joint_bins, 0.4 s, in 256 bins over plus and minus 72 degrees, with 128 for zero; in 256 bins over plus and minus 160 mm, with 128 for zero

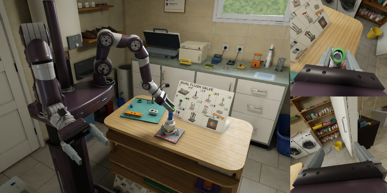R joints 31 -5 46 127 -24 -61 -169, 448 -333 1277, 94 -16 -31, -20 -98 -10, 94. L joints 42 11 80 80 148 38 6, 413 411 1049, 69 19 -69, 26 -97 0, 44. Torso joints 925. Base. Camera 874 -706 1746, -45 77 -45, 86 50 -1

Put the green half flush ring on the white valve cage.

128 128 128 128 128 128 128 255 128 140 131 117 131 132 124 93 128 128 128 128
